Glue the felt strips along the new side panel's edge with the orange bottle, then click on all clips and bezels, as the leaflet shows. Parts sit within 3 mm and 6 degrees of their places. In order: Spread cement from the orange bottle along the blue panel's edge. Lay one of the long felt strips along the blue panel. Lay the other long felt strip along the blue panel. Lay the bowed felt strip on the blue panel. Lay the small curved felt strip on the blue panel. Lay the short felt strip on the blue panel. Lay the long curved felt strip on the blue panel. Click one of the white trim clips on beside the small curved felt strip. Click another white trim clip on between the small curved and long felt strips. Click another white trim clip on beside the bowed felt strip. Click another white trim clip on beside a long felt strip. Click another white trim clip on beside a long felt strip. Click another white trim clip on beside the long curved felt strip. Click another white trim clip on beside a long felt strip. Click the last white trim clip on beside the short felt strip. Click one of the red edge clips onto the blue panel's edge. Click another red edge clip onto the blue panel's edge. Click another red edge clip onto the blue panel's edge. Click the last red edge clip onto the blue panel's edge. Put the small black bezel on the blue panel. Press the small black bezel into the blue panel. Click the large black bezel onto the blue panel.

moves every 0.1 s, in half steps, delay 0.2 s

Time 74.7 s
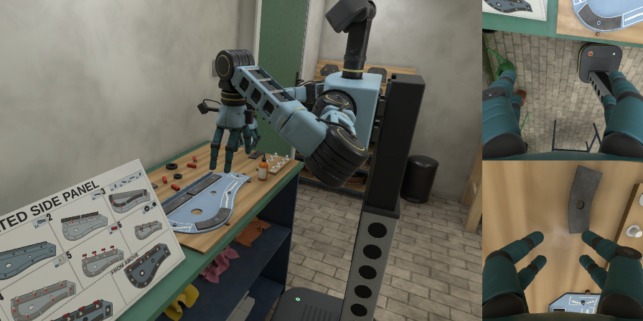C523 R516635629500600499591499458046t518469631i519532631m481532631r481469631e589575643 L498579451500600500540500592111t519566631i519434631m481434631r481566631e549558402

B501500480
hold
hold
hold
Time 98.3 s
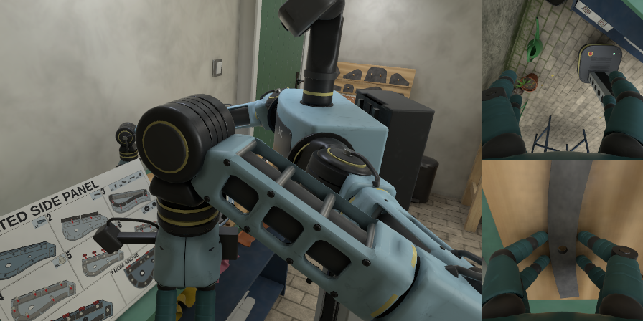C523 R411648523500600500588500452035t519475631i519526631m481526631r481474631e486580528 L491579323500600500497500600111t519566631i519434631m481434631r481566631e556558302

Rt499500500i500499500m500500501r500501500
Rt500503500i500494499m500494499r500505499
Rt500508498i500489497m500489497r500511497
Rt500508498i500487497m500487497r500512497
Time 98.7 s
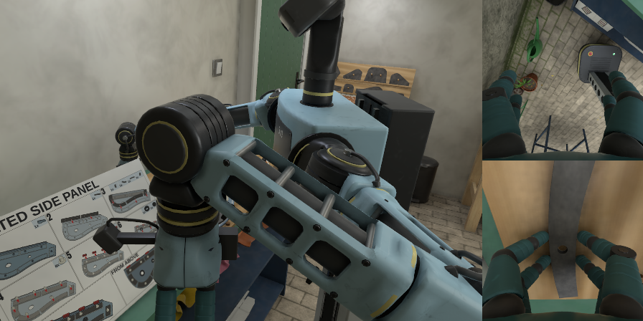C523 R411648523500600500588500452034t519475631i519526631m481526631r481475631e486580528 L491579323500600500497500600111t519566631i519434631m481434631r481566631e556558302

R501498502m500488497r500511497
R502482501i500488497
R506464498500498500500
R528444483498490501500
R558434464498480501500
R592438444500468500500
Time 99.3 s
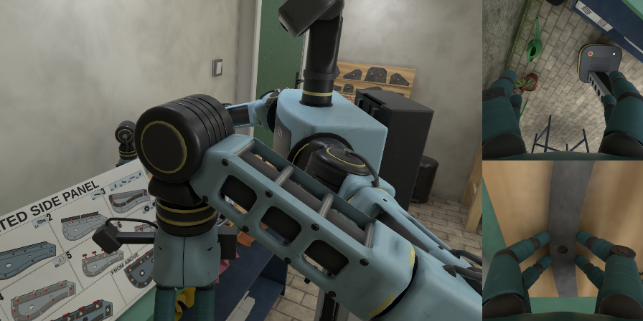C523 R411646523500600500588500453031t518477631i519524631m481524631r481477631e487579529 L491579323500600500497500600111t519566631i519434631m481434631r481566631e556558302

R611452432499462498500
R602474437499464498500
R578490452497474497500
R544500472497484497500
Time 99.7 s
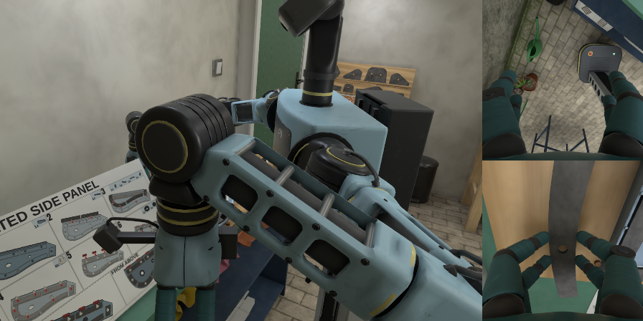C523 R424635515499600501594502467031t518477631i519524631m481524631r481477631e497575540 L491579323500600500497500600111t519566631i519434631m481434631r481566631e556558302

hold
R508500498
R504500501499500498500
hold
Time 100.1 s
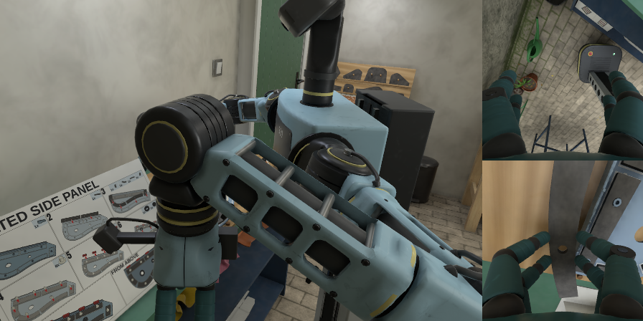C523 R434634509499600500598501479031t518477631i519524631m481524631r481477631e502574544 L491579323500600500497500600111t519566631i519434631m481434631r481566631e556558302

B499499499
R502498499 B495495490
B486486473
B476477455
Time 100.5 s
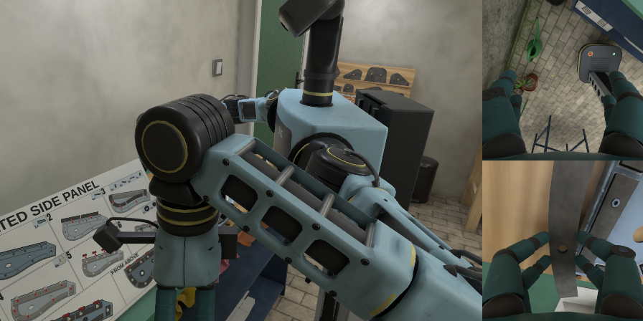C523 R434635509500600500598500479031t518477631i519524631m481524631r481477631e502574544 L491579323500600500497500600111t519566631i519434631m481434631r481566631e556558302

B469471443
B467470438
B469471442
B476477454
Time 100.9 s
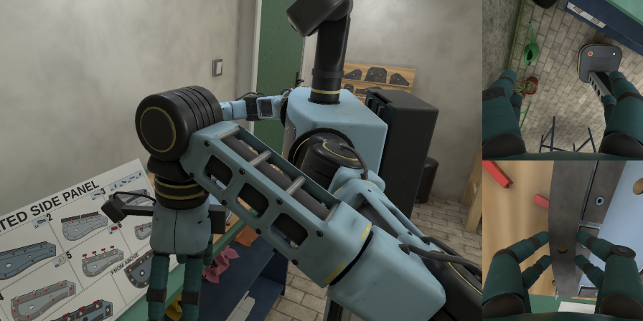C523 R453634531500600500595500468031t518477631i519524631m481524631r481477631e525574558 L487579340501600500508500600111t519566631i519434631m481434631r481566631e550558311

B485486472
hold
hold
hold
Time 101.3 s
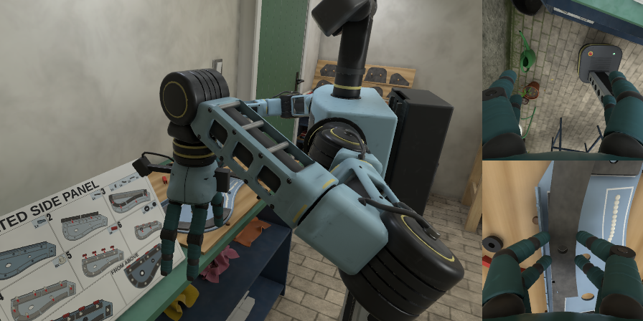C523 R479634555500600499589500455031t518477631i519524631m481524631r481477631e553574571 L488578361500600499522501598111t519566631i519434631m481434631r481566631e544558323

hold
hold
hold
hold
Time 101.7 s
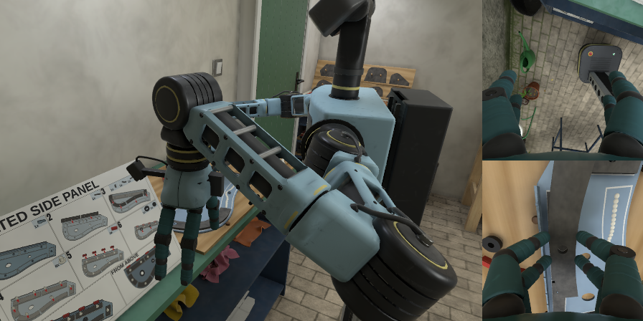C523 R478634554500600500589500455031t518477631i519524631m481524631r481477631e553574571 L486580360501600500522500598111t519566631i519434631m481434631r481566631e544558323

hold
R520498479500492500500
R543498455500482500500
R572506426500470500500
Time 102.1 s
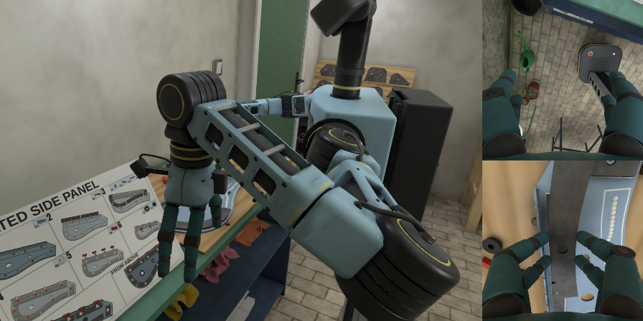C523 R479634554500600500589500455031t518477631i519524631m481524631r481477631e553574571 L487579360500600500522500598111t519566631i519434631m481434631r481566631e544558323

R590518409500464500500
R586528414500464500500
R568528431499472498500
R538520458499484498500
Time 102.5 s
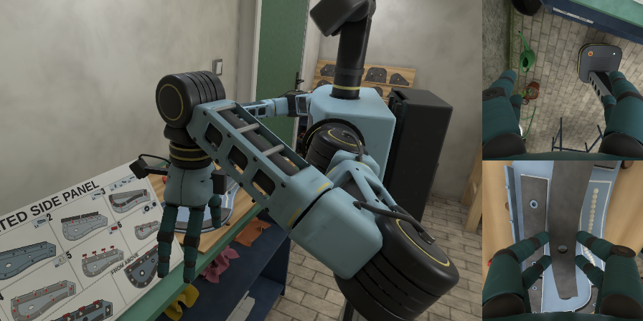C523 R489636544500600500595500469031t518477631i519524631m481524631r481477631e559573572 L487579360500600500522500598111t519566631i519434631m481434631r481566631e544558323

R518510480
hold
hold
hold
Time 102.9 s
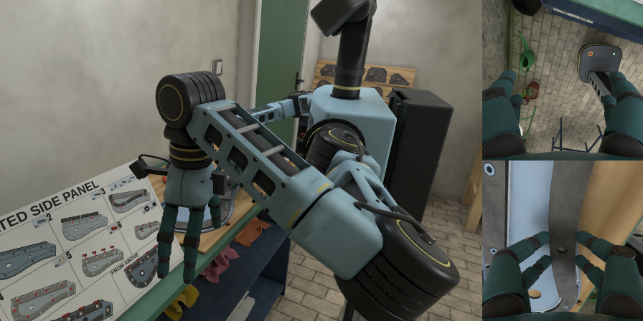C523 R497639534500600501598500481031t518477631i519524631m481524631r481477631e562573573 L487579360500600500522500598111t519566631i519434631m481434631r481566631e544558323

hold
hold
R501500502
R502500503
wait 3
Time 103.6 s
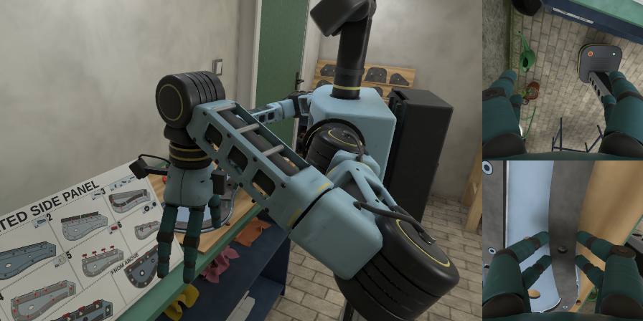C523 R497640534500600500598500481031t518477631i519524631m481524631r481477631e562573573 L487579360500600500522500598111t519566631i519434631m481434631r481566631e544558323

R503508501500496500500
R503518501
R503526501498496501500
R503528501498496501500
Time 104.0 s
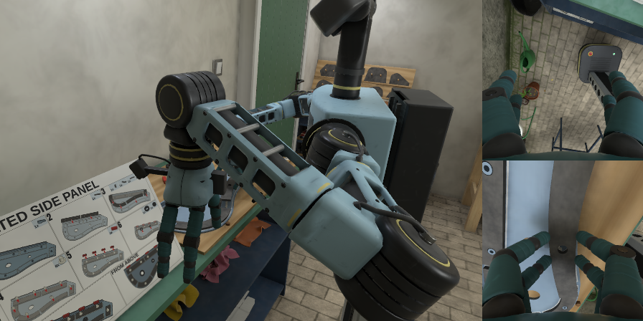C523 R497640535500600500598500482031t518477631i519524631m481524631r481477631e562573573 L487579360500600500522500598111t519566631i519434631m481434631r481566631e544558323

R503522501
R503514501
hold
hold
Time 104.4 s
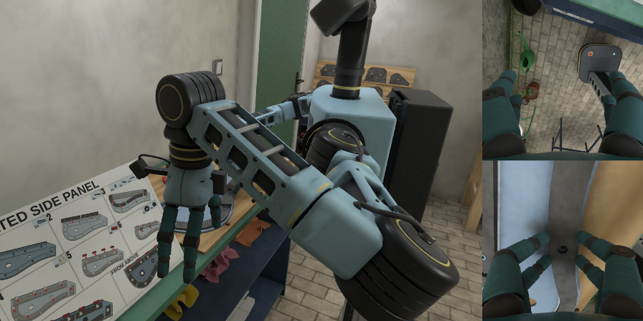C523 R497645535500600499599500484031t518477631i519524631m481524631r481477631e562574573 L487579360500600500522500598111t519566631i519434631m481434631r481566631e544558323

hold
R500502500
R500506500t500505499i500491498m500492498r500508498
R502508499t500502499i500497499m500497499r500503499
Rt500499500i500501500m500501500r500499500
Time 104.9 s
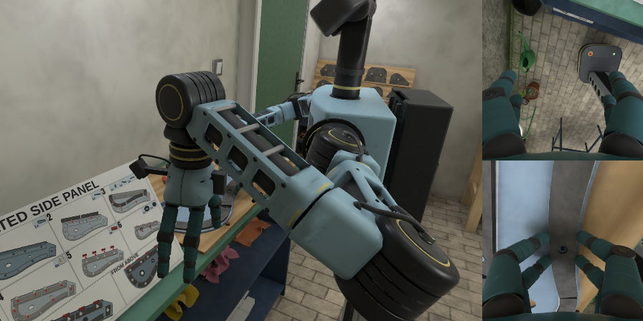C523 R497646535500600500599500484031t518477631i519524631m481524631r481477631e562575572 L487579360500600500522500598111t519566631i519434631m481434631r481566631e544558323

Rt500497500i500503500m500503500r500497500
R503496501t500496500i500505500m500504500r500495500
R503480501i500504500m500504500r500496500
R500462504t500504500i500495500m500495500r500505500
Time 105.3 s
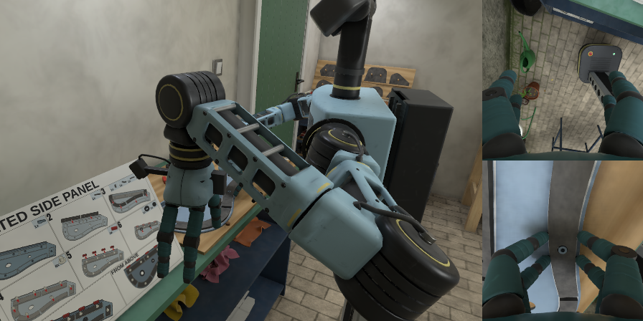C523 R497647535500600500599500484035t518475631i519527631m481527631r481475631e562575572 L487579360500600500522500598111t519566631i519434631m481434631r481566631e544558323

R495450522498500501500t500504500i500489500m500490500r500505500
R490450550496498500500t500504500
R484460594493494500500t500504500i500495500m500495500r500505500
R482470630488490500500t500504500i500497500m500497500r500505500
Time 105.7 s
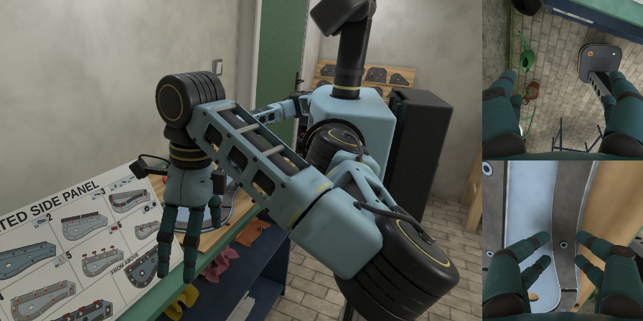C523 R497640537500600499599500484029t518476631i519522631m481522631r481476631e563573573 L487579360500600500522500598111t519566631i519434631m481434631r481566631e544558323

R491480648486488499500t500504500i500499500
R507484647486488499500t500502500i500495499m500496499r500503499
R537486639485488502500t500505498i500490497m500490497r500508497
R566488629485488502500t500501500i500497499m500498499r500503499
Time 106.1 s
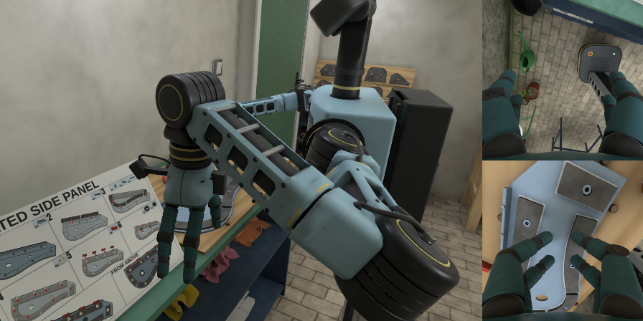C523 R494635558501600491599498490021t518481631i519518631m481518631r481481631e568568574 L487579360500600500522500598111t519566631i519434631m481434631r481566631e544558323

R595490608486488504500t500504499i500495498m500495498r500506498
R615494587485488502500t500499502i500506502m500505502r500497502
R632498565487488501500t500499501
R636502551487490501500t500498501
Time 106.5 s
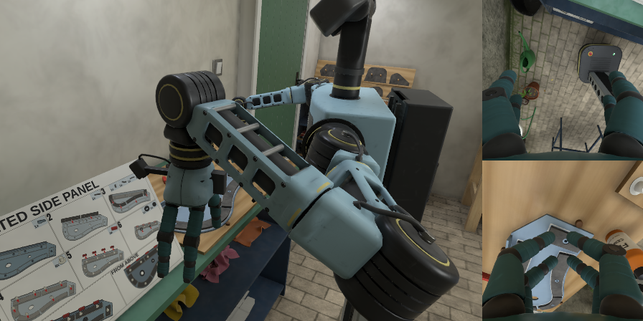C523 R506634580500598482600499497012t518484630i519512629m481513629r481486629e576561575 L487579360500600500522500598111t519566631i519434631m481434631r481566631e544558323

R609506535491492501500e553452484
R576506522494496501500i500501500e535474488
R538506510
hold
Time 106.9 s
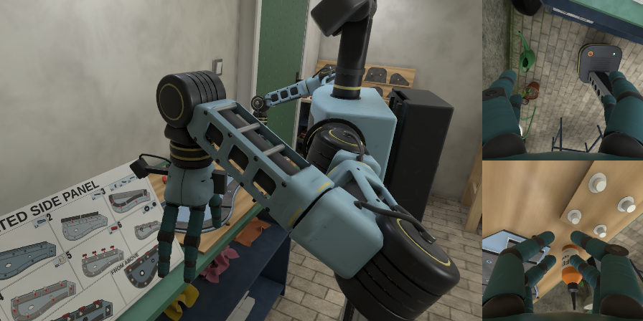C523 R527634588500597475600500503019t518482631i519518631m481517631r481483631e589550573 L487579360500600500522500598111t519566631i519434631m481434631r481566631e544558323

hold
hold
hold
R502498499
hold
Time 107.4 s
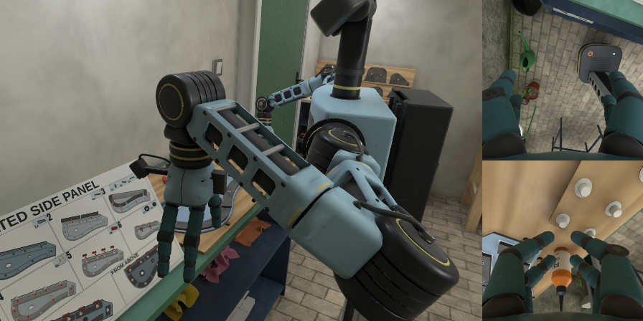C523 R530635589501596474600500503019t518482631i519518631m481518631r481483631e591548572 L487579360500600500522500598111t519566631i519434631m481434631r481566631e544558323

hold
R501498497
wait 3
R502512499500498500500
R502526499
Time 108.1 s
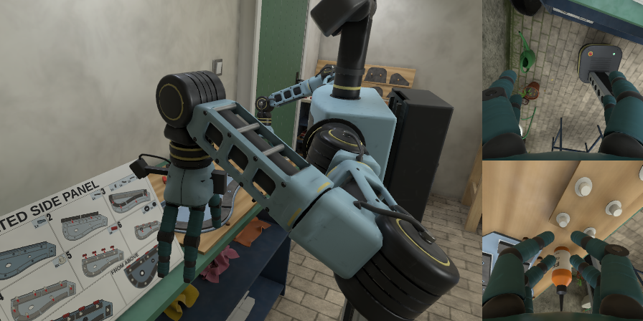C523 R530635589501596474600500503019t518482631i519518631m481518631r481483631e591548572 L487579360500600500522500598111t519566631i519434631m481434631r481566631e544558323

R502540499
R501542497t500505500i500495500m500495500r500505500
R502532496
R502518499t500505500i500495500m500495500r500505500
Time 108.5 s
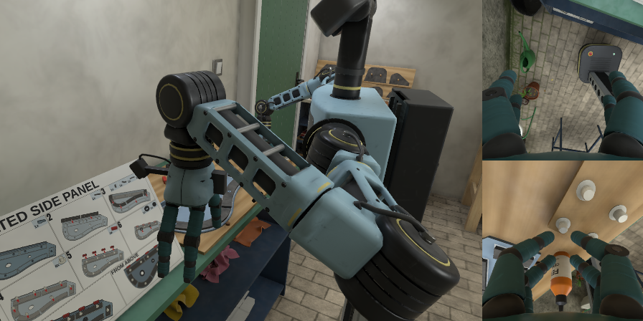C523 R530640589501596473600500504019t518482631i519518631m481517631r481483631e590550573 L487579360500600500522500598111t519566631i519434631m481434631r481566631e544558323

Rt500505500i500495500m500495500r500505500
R502502499t500503500i500495500m500495500r500505500
Rt500500499i500500499m500495500r500505500
Rt500500499i500500499m500495500r500505500
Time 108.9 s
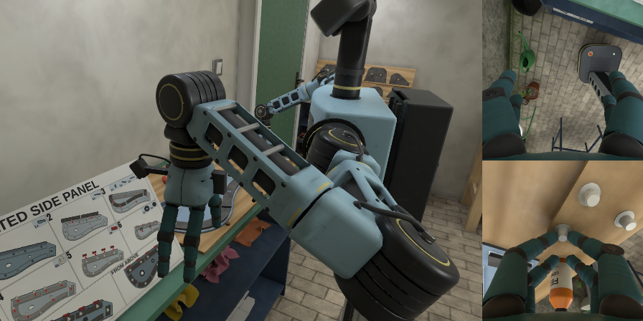C523 R530643589501596474600500504009t518488632i519513632m481511631r481489631e588551573 L487579360500600500522500598111t519566631i519434631m481434631r481566631e544558323

Rt500502499i500497499m500499499r500501499
Rt500507498i500489497m500493497r500507497
Rt500512496i500482493m500487493r500514493
Rt500514494i500478490m500482490r500518490
R502496499i500479490r500516491
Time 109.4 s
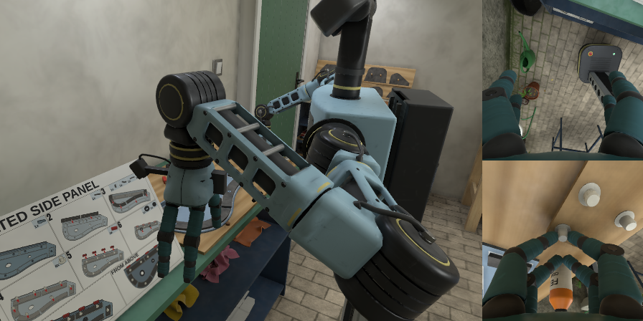C523 R530643589501596474600500504008t518488631i519513631m481507631r481493631e588551573 L487579360500600500522500598111t519566631i519434631m481434631r481566631e544558323

R502488499m500484491
R502468499
R495446496t500509497i500485494m500490495r500510495
R475426482t500506498i500490496m500494497r500505497
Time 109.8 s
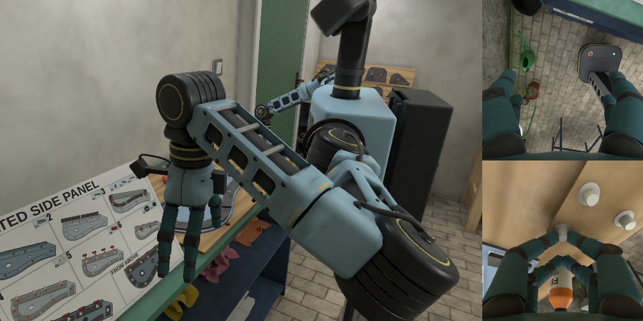C523 R530643589501596474600500504006t518489631i519512631m481506630r481495630e589551573 L487579360500600500522500598111t519566631i519434631m481434631r481566631e544558323

R451418464i500489496r500506497
R420424445t500508497i500487495m500491496r500509496
R400436431t500509496i500485493m500489495r500511495
R386452419t500511496i500483492m500487494r500513494
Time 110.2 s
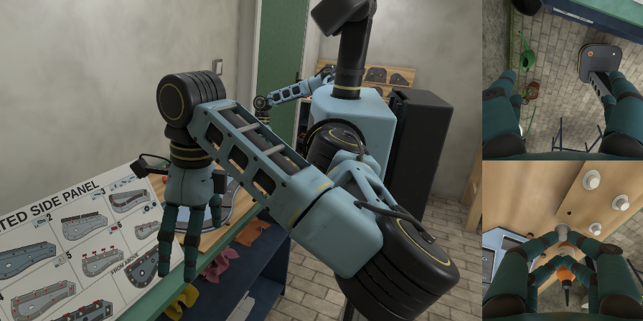C523 R526631586501597474600500504007t518489631i519512631m481506630r481494630e590548572 L487579360500600500522500598111t519566631i519434631m481434631r481566631e544558323

R381462411t500512495i500481491m500486493r500514493
R380470404t500513494i500479490m500484491r500516491
R381474399
R386478391t500511495i500481491m500486493r500514493e391560493
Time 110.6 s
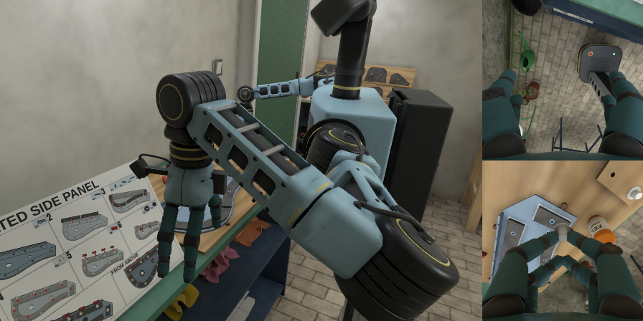C523 R508622573501597474600500504006t518489631i519512631m481506630r481494630e581556575 L487579360500600500522500598111t519566631i519434631m481434631r481566631e544558323

R392484386t500512495i500479490m500484492r500516492
R403488381
R413494379
R422498374r500516491
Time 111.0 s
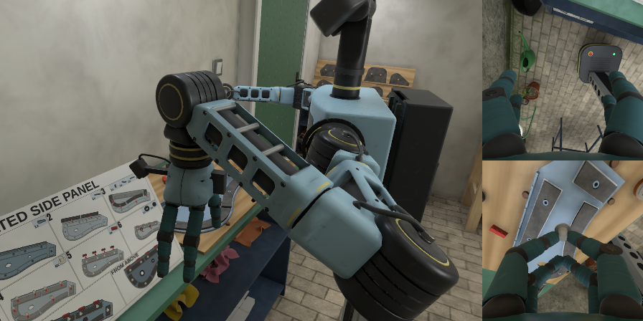C523 R487618555502597474600500504006t518490631i519512631m481506630r481495630e562567574 L487579360500600500522500598111t519566631i519434631m481434631r481566631e544558323

R430502367
R436506359
R445510354
R454514350
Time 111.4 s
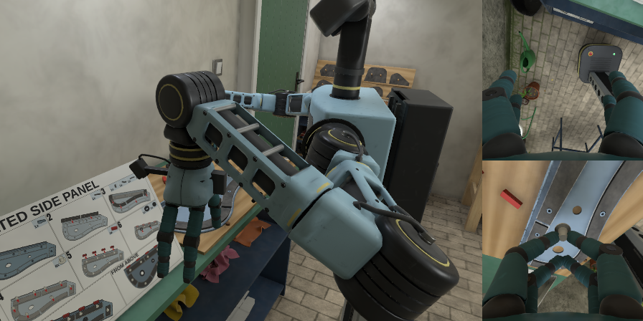C523 R472617533502597474600499504006t518490631i519512631m481505630r481495630e544574568 L487579360500600500522500598111t519566631i519434631m481434631r481566631e544558323

R460520349
R470526353
R474532359
R480544362
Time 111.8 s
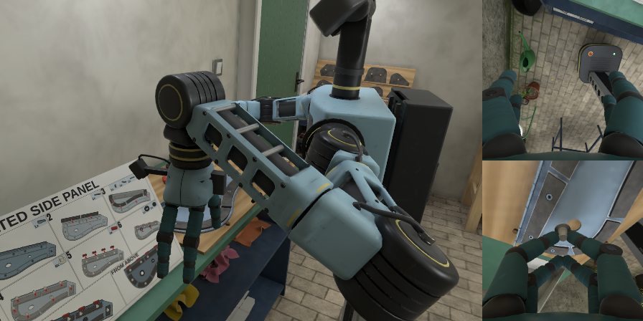C523 R463620507502597474600499504006t518490631i519512631m481505630r481495630e529578556 L487579360500600500522500598111t519566631i519434631m481434631r481566631e544558323

R483556370
R489560400
R495556433
R500536469
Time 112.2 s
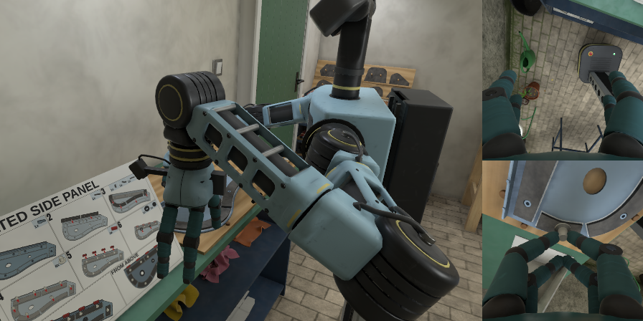C523 R458627482502597474600499504006t518490631i519512631m481505630r481495630e518582542 L487579360500600500522500598111t519566631i519434631m481434631r481566631e544558323

R501518490
Rt500510496i500482491m500487493r500513493
Rt500506498i500487495m500493497r500507497
Rt500505498i500489495m500495497r500505497
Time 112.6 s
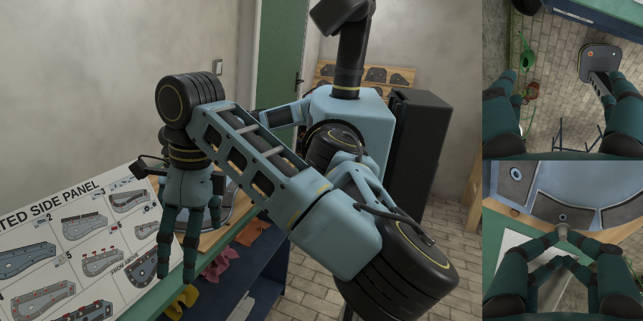C523 R457634473501597474600500504006t518490631i519512631m481505630r481495630e516585536 L487579360500600500522500598111t519566631i519434631m481434631r481566631e544558323

hold
R504500502i500489496m500494497r500506497
R504506502
R504516502500502500500
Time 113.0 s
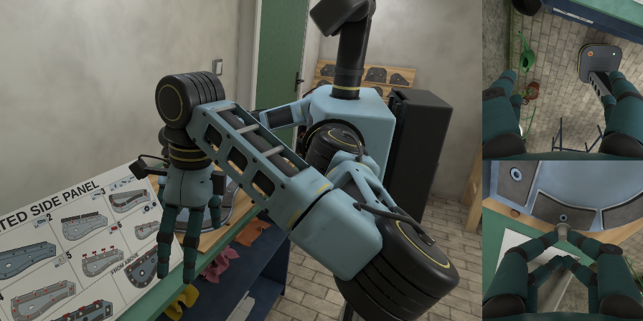C523 R457635473501597474600500504007t518488631i519512631m481506630r481494630e516585536 L487579360500600500522500598111t519566631i519434631m481434631r481566631e544558323

R503526501
R504534500
R504534500
R503530501
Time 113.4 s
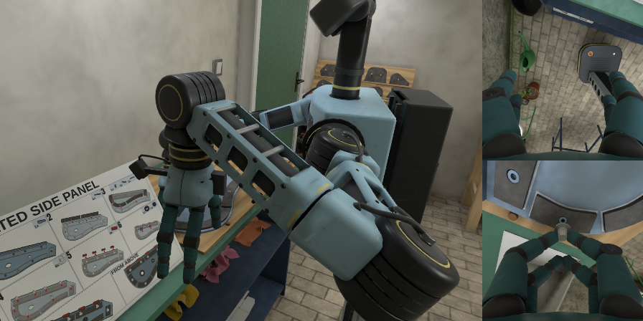C523 R457637473501597474600500504007t518488631i519512631m481506630r481494630e516586536 L487579360500600500522500598111t519566631i519434631m481434631r481566631e544558323

R501524502
R501520502
R503520501t500506498i500488495m500493497r500507497
R503518501t500508497i500487494m500491496r500509496
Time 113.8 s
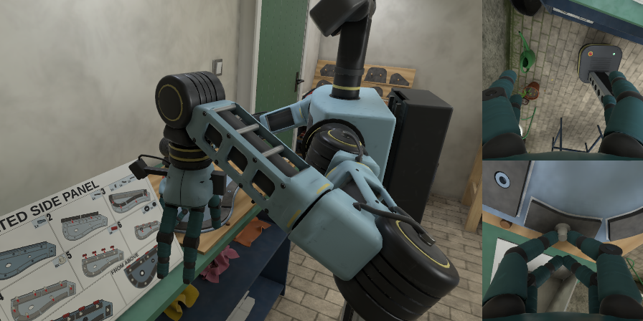C523 R457642473501597474600500504007t518489631i519512631m481506630r481494630e517588535 L487579360500600500522500598111t519566631i519434631m481434631r481566631e544558323

R501520502t500509497i500485494m500489495r500511495
Rt500511496i500484493m500487494r500513494
Rt500512495i500482492m500486493r500514493
Rt500513495i500480491m500484492r500516492
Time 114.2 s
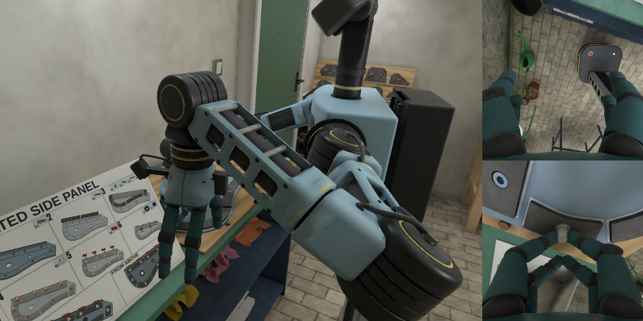C523 R457643473500597475600501503006t518489630i519511630m481506630r481494630e517588534 L487579360500600500522500598111t519566631i519434631m481434631r481566631e544558323

hold
hold
R504510502t500506498i500490496m500492496r500508496
R504504502t500499500i500501500m500500499r500500499
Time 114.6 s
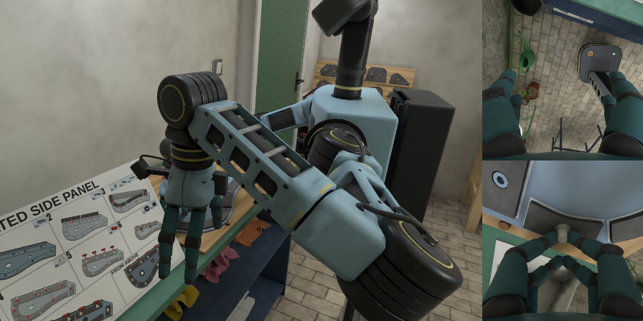C523 R457643473500597475600500503005t518490630i519511630m481505630r481495630e517588534 L487579360500600500522500598111t519566631i519434631m481434631r481566631e544558323

R504500502t500498500i500502500m500502500r500498500
R504496502t500496500i500504500m500504500r500496500
R504494502
R503492501t501498501i500502501m500498501r500503501
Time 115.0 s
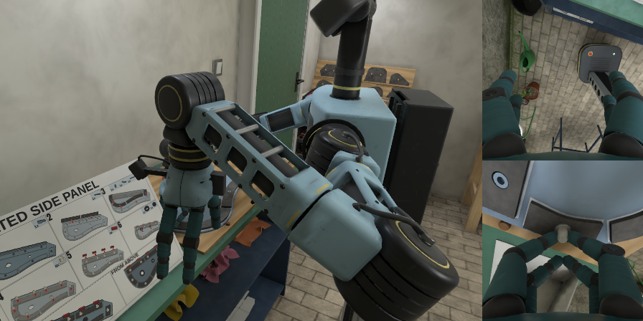C523 R457643473501597475600500503008t518488630i519513630m481507630r481493630e517588534 L486579360500600500522500598111t519566631i519434631m481434631r481566631e544558323

Rt501498501i500502501m500498501r500502501
R503494501m500497501r500503501
Rt500501500i500500501
Rt500506498i500492497m500493497r500507497
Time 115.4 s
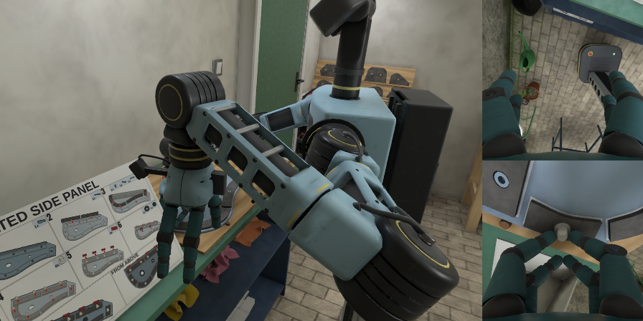C523 R457642473501597474600500503015t519485631i519516631m481508631r481493631e517588535 L487579360500600500522500598111t519566631i519434631m481434631r481566631e544558323

R503500501t500505500i500495500m500497500r500503500
Rt500504500i500495500m500497500
Rt500501499i500498499m500496498r500504498
Rt500506497i500490496m500488494r500512494
